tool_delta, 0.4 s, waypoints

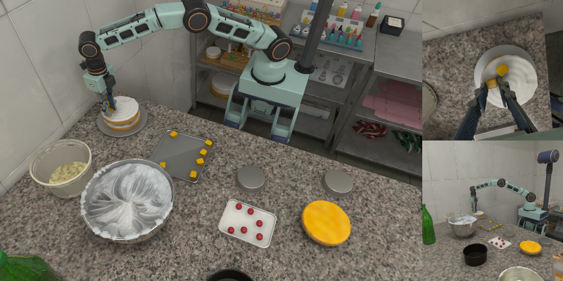R -369 817 852, 1 100 0, 35 -1 94, 27. Base. Camera 1784, 3 76 65, 100 -3 0

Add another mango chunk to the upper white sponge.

R500500492500500500505 B500500500
